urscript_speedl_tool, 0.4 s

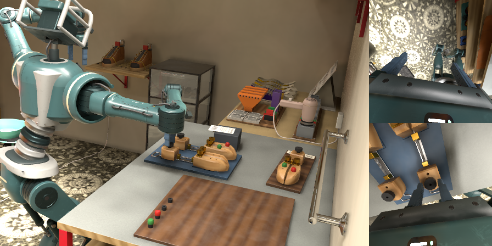R -12 641 1629, 0 100 -1, -44 0 -90, 36. L -473 412 2006, 0 100 0, 70 0 -72, 110. Base. Camera 728, 2 32 95, 100 -7 0

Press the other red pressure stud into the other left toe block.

speedl(in_tool([0.077, 0.170, -0.057, 0.01, -0.08, -0.02]), a=5) # right
rq_move(171) # right
speedl(in_tool([0.000, 0.000, 0.000, 0.00, 0.00, 0.00]), a=5) # left
rq_move(0) # left
set_base([0.000, 0.000, 0.000])
